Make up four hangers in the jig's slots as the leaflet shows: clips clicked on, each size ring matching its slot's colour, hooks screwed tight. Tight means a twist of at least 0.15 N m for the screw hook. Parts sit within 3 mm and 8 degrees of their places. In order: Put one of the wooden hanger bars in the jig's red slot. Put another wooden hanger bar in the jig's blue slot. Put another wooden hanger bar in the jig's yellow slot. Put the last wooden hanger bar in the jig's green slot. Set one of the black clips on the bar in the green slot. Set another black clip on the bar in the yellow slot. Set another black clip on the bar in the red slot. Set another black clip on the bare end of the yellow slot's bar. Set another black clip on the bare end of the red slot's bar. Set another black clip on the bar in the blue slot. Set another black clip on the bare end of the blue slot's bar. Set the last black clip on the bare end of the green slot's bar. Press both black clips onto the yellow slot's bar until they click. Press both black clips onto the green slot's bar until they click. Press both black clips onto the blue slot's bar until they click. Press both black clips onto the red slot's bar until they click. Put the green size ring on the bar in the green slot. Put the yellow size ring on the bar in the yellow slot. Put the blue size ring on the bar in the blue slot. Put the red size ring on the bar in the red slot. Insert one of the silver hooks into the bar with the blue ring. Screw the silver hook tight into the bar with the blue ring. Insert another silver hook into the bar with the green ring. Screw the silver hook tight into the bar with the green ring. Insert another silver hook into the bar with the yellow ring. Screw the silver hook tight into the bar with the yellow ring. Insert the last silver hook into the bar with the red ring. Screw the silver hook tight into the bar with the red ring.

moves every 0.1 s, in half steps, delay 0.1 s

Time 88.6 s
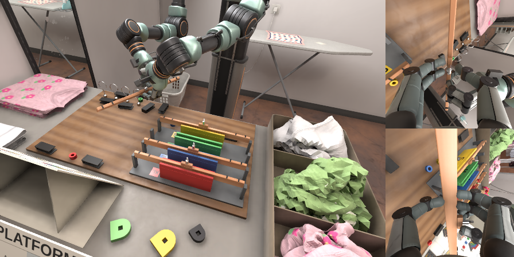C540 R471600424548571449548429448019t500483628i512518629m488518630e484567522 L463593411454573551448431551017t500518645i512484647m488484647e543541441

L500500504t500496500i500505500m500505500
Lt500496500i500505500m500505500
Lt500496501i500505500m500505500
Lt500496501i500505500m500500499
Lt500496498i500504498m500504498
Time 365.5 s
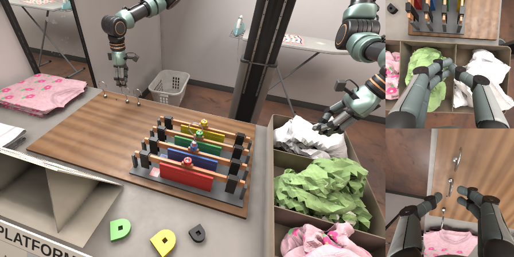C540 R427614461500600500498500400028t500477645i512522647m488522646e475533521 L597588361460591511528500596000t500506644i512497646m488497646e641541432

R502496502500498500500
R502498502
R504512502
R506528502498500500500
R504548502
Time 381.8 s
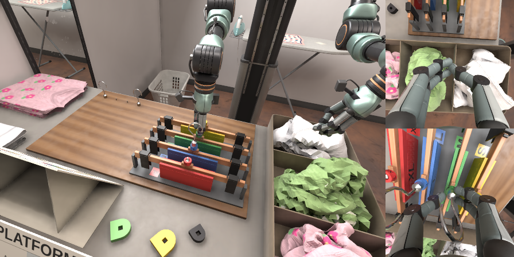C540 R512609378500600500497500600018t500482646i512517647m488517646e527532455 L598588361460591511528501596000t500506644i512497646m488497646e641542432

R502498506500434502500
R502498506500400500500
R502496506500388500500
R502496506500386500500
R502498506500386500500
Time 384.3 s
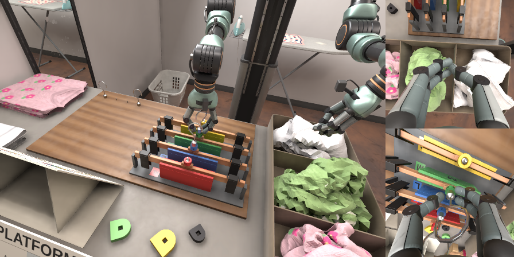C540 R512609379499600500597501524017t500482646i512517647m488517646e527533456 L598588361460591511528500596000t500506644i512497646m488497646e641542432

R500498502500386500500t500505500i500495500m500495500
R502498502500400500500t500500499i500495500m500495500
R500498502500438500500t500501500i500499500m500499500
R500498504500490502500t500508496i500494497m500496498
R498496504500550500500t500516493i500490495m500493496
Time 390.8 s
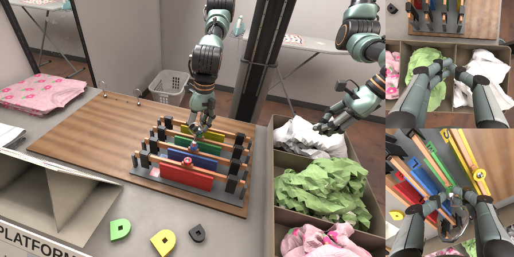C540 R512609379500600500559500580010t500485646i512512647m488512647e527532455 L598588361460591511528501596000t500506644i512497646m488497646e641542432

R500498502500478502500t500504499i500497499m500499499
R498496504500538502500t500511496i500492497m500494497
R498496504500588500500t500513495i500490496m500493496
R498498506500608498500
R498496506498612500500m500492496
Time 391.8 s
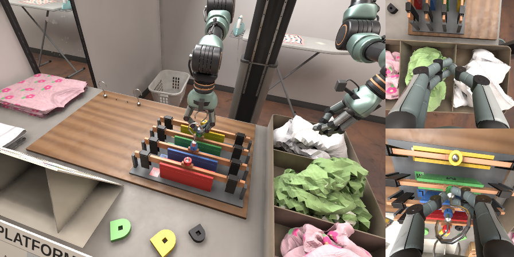C540 R512609379500600500597500476005t500488645i512510646m488510646e527533456 L598588361460591511528501596000t500506644i512497646m488497646e641542432

R502498506500614500500
R502496506500616500500
R502496506498616500500t500511495i500491496
R502496504498612500500t500513494i500489496m500490496
R504496504500612500500
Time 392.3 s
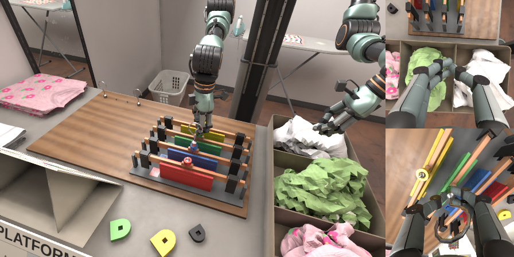C540 R512609380500600500525500403005t500488645i512510646m488510646e527534457 L598588361460591512528500596000t500506644i512497646m488497646e641542432

R504496502500612500500t500514493i500489495m500489495
R502498502500610500500i500489495
R502498502500614500500
R502496502498614500500t500514493i500488494
R502496502498614500500t500515493m500488495
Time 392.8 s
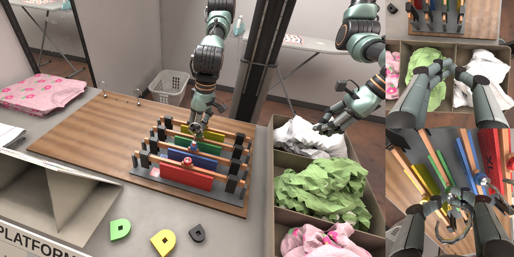C540 R513609379500600500428500430004t500488644i512509646m488509645e527533456 L598588361460591511528501596000t500506644i512497646m488497646e641542432

R502496502500612498500
R502496500500612498500
R500498502500614500500
R500498502500614500500
R500496500500612500500
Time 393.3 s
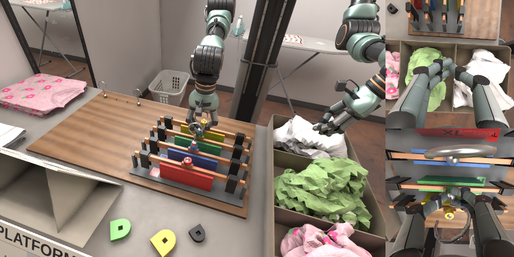C540 R513610379500600500405500530004t500488644i512509646m488509645e527532456 L598588361460591511528501596000t500506644i512497646m488497646e641542432

R500496500500616500500t500513494i500489496m500490496
R498496502500614500500t500506497i500495498m500495498
R498496502498610500500t500499500i500501500m500501500
R498496502498584500500t500498500i500502500m500502500
R500496504500540500500t500498500i500503500m500503500
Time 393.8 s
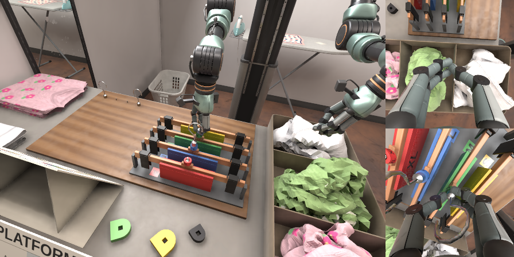C540 R513609378500600500479500598006t500487645i512510646m488510646e527532455 L598588361460591511528501596000t500506644i512497646m488497646e641542432

Rt500497500i500504500m500503500
hold
R500498504t500499500
hold
R500498504500490500500
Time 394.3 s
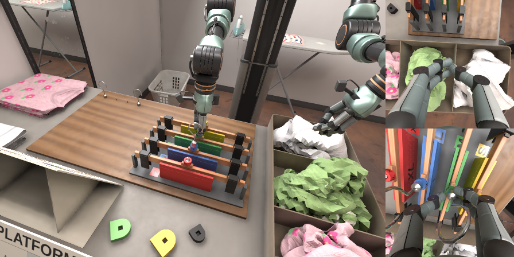C540 R513609378500600500496500600014t500483645i512514646m488514646e527531455 L598588361460591511528501596000t500506644i512497646m488497646e641542432

R500496506500448500500
R500496506498408500500i500502500m500501500
R500498506500390500500t500499500m500502500
R502498506500386502500t500498500i500502500
R502496506500388500500m500502500
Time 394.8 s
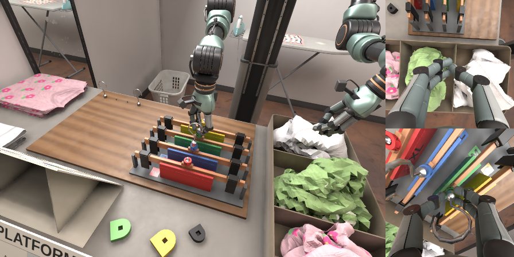C540 R512609379500600500433500575016t500483645i512516646m488516646e527532456 L598588361460591511528501596000t500506644i512497646m488497646e641542432

R502496506500390500500t500499501
R500496504500390500500
R500498506500388500500
R498498506500386500500m500501501
R498498506500388500500
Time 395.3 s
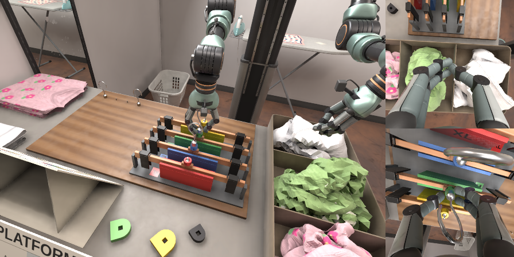C540 R513609379500600500401500489018t500482646i512517646m488517646e527533456 L598588361460591511528501596000t500506644i512497646m488497646e641542432

R498498504500390500500
R500498506500390500500
R498496504500386500500t500506500i500496501m500494500
R498496504500386500500
R498496504500390500500t500506499i500495500m500494499
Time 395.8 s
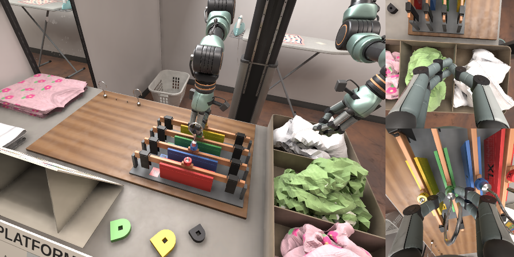C540 R513609380500600500462500408017t500483646i512516646m488517647e527533457 L598588361460591511528501596000t500506644i512497646m488497646e641542432

R498498504500388500500t500506500i500494500m500494500
R498498504500404500500t500501500i500494500m500499500
R498496504500450500500t500503499i500497499m500498499
R500498504500504500500t500510495i500492496m500494497
R502498504500560500500t500517491i500488493m500489495
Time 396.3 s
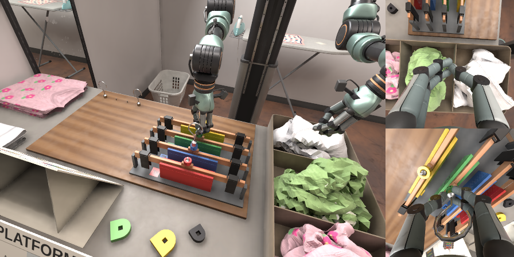C540 R512609380500600500543500410007t500487646i512512648m488511647e527533457 L598588361460591511528501596000t500506644i512497646m488497646e641542432

R502496504498598500500t500518490i500486493m500488494
R502496504498612500500t500518491i500487494m500487494
R504498504500612500500t500517492
R504496502500612500500
R502496502500610500500
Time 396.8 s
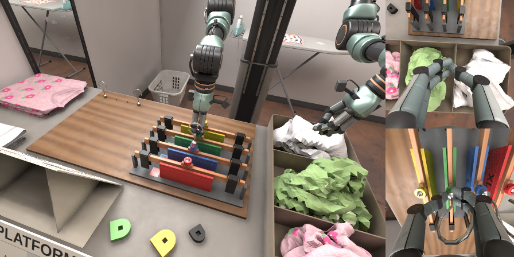C540 R513609380500600500463500407004t500490645i512511646m488511646e527534457 L598588361460591511528501596000t500506644i512497646m488497646e641542432

R502496502500614500500
R502496500498612500500
R502496500498612500500
R500498502500612498500
R500496502500612498500
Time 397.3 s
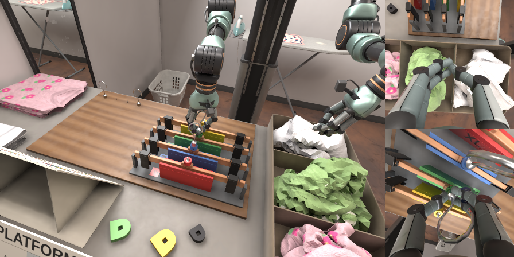C540 R513609379499600500401499486004t500490645i512511646m488511646e528533456 L598588361460591511528500596000t500506644i512497646m488497646e641542432

R498496502500614500500
R498498500500614500500
R498498502498612500500t500516492
R498496502498614500500t500508497i500494498m500494498
R498496502500614500500t500499500i500501500m500501500
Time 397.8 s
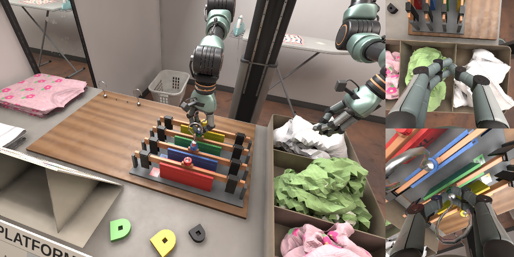C540 R513610379500600500440500580004t500489645i512511646m488510646e527532456 L598588361460591511528501596000t500506644i512497646m488497646e641542432

R498496502500590500500t500498500i500502500m500502500
R498496504500544500500t500498500i500503500m500502500
R500498504t500497500i500504500m500503500
Rt500496500i500505500m500504500
Rt500496500m500504500
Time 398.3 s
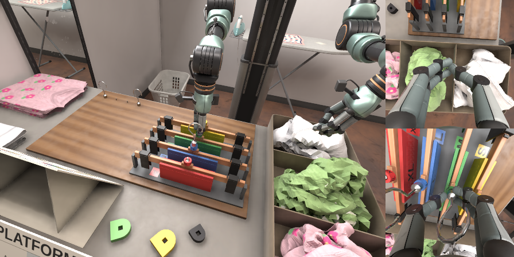C540 R512609378500600500497500600011t500486645i512514646m488514646e527532455 L598588361460591511528501596000t500506644i512497646m488497646e641542432

R500496504500494500500t500497500i500502500m500502500
R502496506500458500500
R502496506498416500500
R502496506500396500500
R502496506500392500500
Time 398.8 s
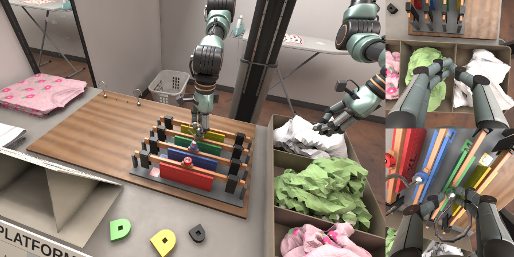C540 R513609379500600499465500594018t500482646i512517646m488517646e527532456 L598588361460591511528501596000t500506644i512497646m488497646e641542432

R502498506500390500500
R502498506500390500500
R500498506500392500500
R500498506500390500500
R498496504500388500500
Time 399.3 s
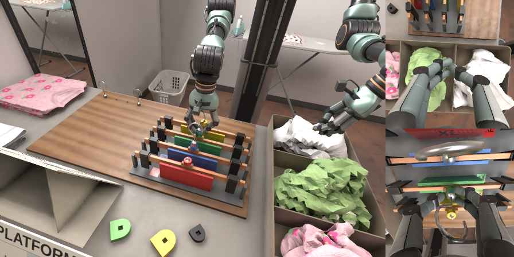C540 R513609379500600500400500507018t500482646i512517646m488517646e527533456 L598588361460591511528501596000t500506644i512497646m488497646e641542432

R498496504500392500500
R498498504500390500500
R500498506500392500500
R500496504498390500500
R498498504498390500500
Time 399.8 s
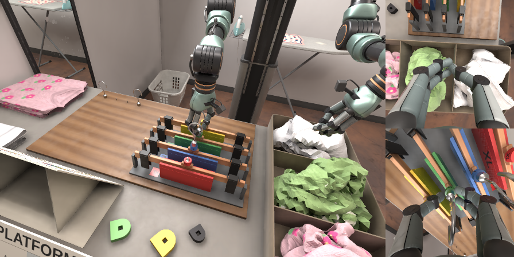C540 R513609380500600500444500417018t500482646i512517646m488517646e527534457 L598588361460591511528501596000t500506644i512497646m488497646e641542432

R498498504500392502500
R498496504500390502500
R500496502500388500500
R498498502500390500500
R498498502500392500500
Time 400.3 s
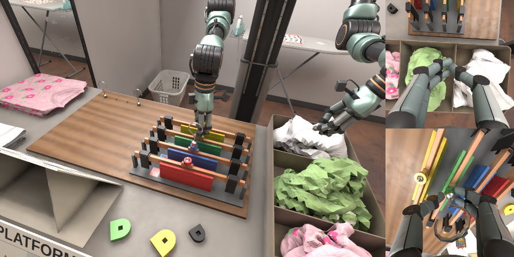C540 R512609380500600500534500406018t500482646i512517646m488517646e527534457 L598588361460591511528501596000t500506644i512497646m488497646e641542432

R498496502500390500500
R500492502500390500500
R500488504500392502500
R500484504500388502500
R500480506500394500500
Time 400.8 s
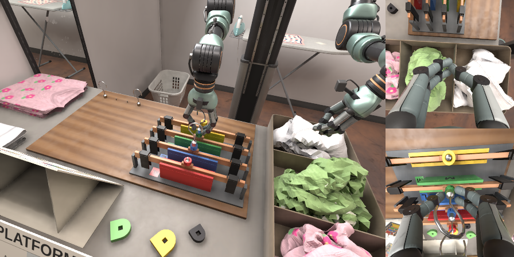C540 R512608379500600500598500481018t500482646i512517646m488517646e527533457 L598588361460591511528501596000t500506644i512497646m488497646e641542432

R501466508500420500500
R499456510500454500500
R501452508
R500454506500508500500
R502470506500550500500
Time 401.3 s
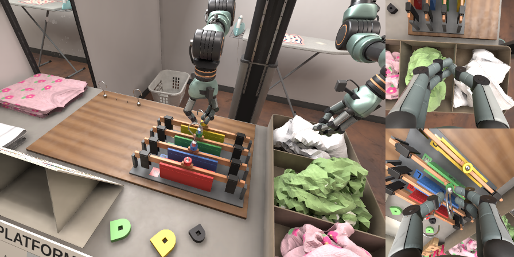C540 R512599380500600499591500541018t500482646i512517646m488517646e528536459 L598588361460591512528501596000t500506644i512497646m488497646e641542432

R504490504500588500500
R506498504500606500500
R506498502500608500500
R504498502500610498500
R504498500500612498500
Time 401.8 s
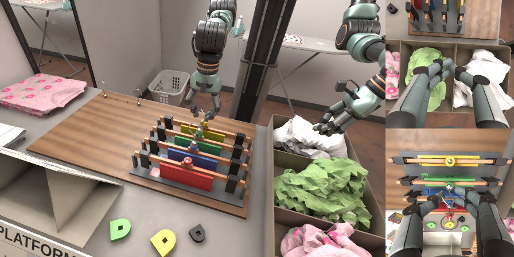C540 R513596381499600499595500467019t500481646i512517646m488517646e530536460 L598588361460591511528500596000t500506644i512497646m488497646e641542432

R504498500500610500500
R504498498500612500500
R502498498500612500500
R502498498498612498500
R500498498498610500500
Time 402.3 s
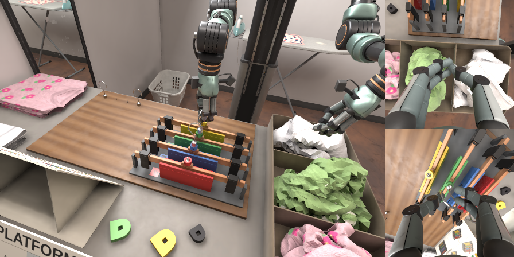C540 R514596380500600500518500402019t500481646i512517646m488517646e530535458 L598588361460591511528501596000t500506644i512497646m488497646e641542432

R498498498500610500500
R498496496500610500500
R498498498498608500500
R498498500498584500500
R498498502500556498500m500499500
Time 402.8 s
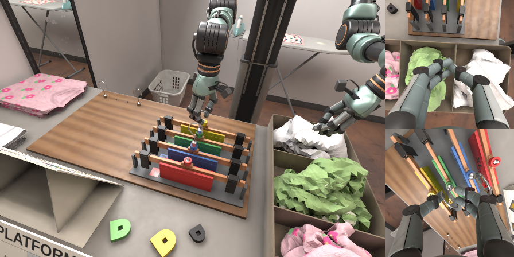C540 R513596378499600500425499434020t500481646i512517646m488519647e529534457 L598588361460591511528501596000t500506644i512497646m488497646e641542432

R500498502500528498500
R500498502500510500500m500497499
Rm500496499
hold
R502498504500498500500t500498499i500504500m500499499
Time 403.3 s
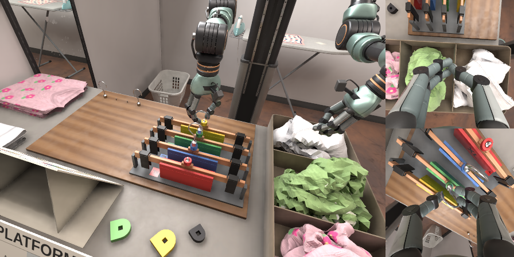C540 R513596378500600500411500455021t500480646i512517646m488520647e529533457 L598588361460591511528501596000t500506644i512497646m488497646e641542432

R502498506500466500500t500497499
R502498506500428500500t500497499m500500499
R502496506500410500500t500498500
R505496508500408500500m500502500
R502486506500442500500
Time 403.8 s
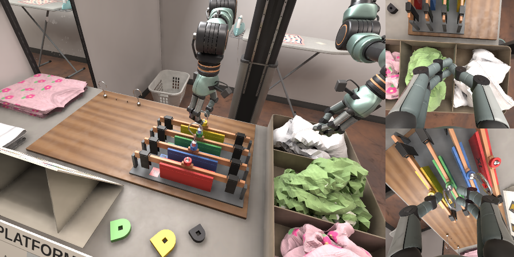C540 R514596378500600500440500420026t500477645i512521646m488520646e529534457 L598588361460591511528501596000t500506644i512497646m488497646e641542432

R500470504500476500500i500501500m500502500
R500448502
R500432504
R498426504
R494430504
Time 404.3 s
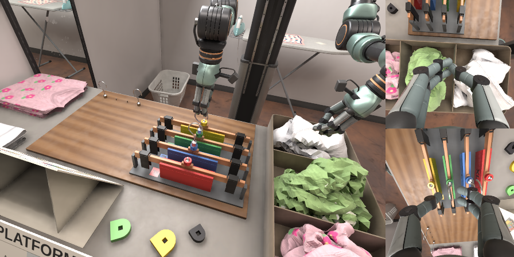C540 R514586379500600500463500407028t500477645i512522647m488522646e530534457 L598588361460591512528500596000t500506644i512497646m488497646e641542432

R485448509
R471470518500498498500
R454498530502494496500
R441522537502492496500
R431544546502492498500
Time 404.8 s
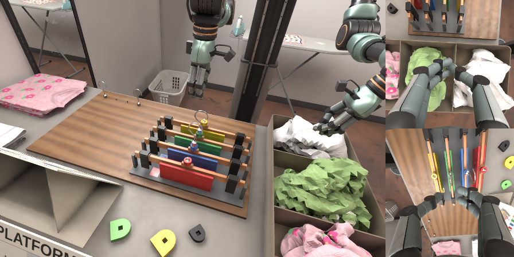C540 R508575382501600500465500406028t500477645i512522647m488522646e526535458 L598588361459591512528500596000t500506644i512497646m488497646e641542432

R426556554500492498500
R424560558500492496500
R427558562500490496500
R427556566500490498500
R427550566500492500500
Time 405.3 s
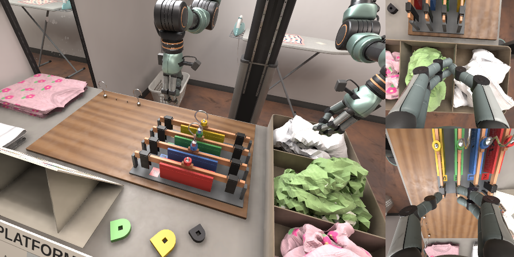C540 R488590396504600501473502404028t500477645i512522647m488522646e512542471 L598588361460591511528501596000t500506644i512497646m488497646e641542432

R426548572500492500500
R428542574498490500500
R428536576498490500500
R426532580500490502500
R426526582500488502500
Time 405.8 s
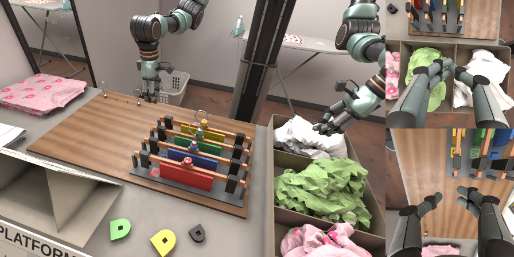C540 R468603415505600501482502402028t500477645i512522647m488522646e498545488 L598588361460591511528501596000t500506644i512497646m488497646e641542432

R426520582498488502500
R430514578498488504500
R438508573498488504500
R447502564500490504500
R458498550500492504500
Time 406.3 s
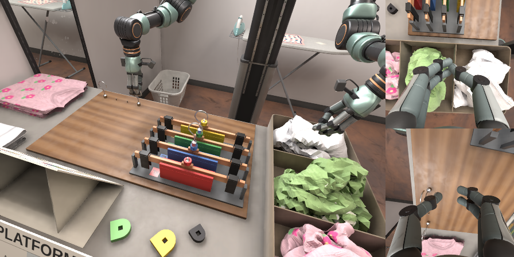C540 R448608436502600500493500400028t500477645i512522647m488522646e485541506 L597588361460591511528500596000t500506644i512497646m488497646e641542432

R471496536500494502500
R482496526500496502500
R493496513
R498496504
hold
